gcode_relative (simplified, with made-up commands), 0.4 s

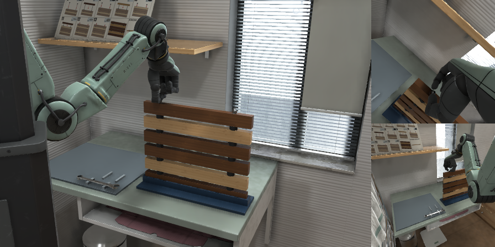R 337 -467 1040, 0 0 -100, 80 -60 0, 6, tips 22 37 129, 25 71 131, 8 53 85, -13 50 76. Base. Camera -745 -151 1342, 89 -33 -31, -34 -94 1

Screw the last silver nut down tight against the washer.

G91 G1 X0.0 Y0.0 Z0.0 A0.0 B0.0 C0.0 S0.0
M100 (thumb) -6.6 6.8 0.0
M100 (index) 5.5 -7.3 -0.4
